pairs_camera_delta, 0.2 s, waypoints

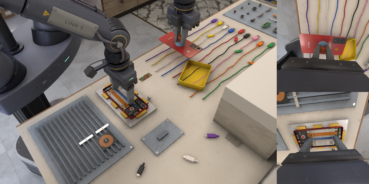R -52 2 728, 5 66 75, -64 -55 53, 75. L 156 -195 824, 5 66 75, 64 55 -53, 18. Camera 1372, -5 -66 -75

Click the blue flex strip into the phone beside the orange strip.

R: position x=+0 y=-4 z=-6 rotation rx=+0.0 ry=+0.4 rz=+0.4 grip=-40 | L: position x=+0 y=+0 z=+0 rotation rx=+0.2 ry=+0.3 rz=+0.5 grip=-18
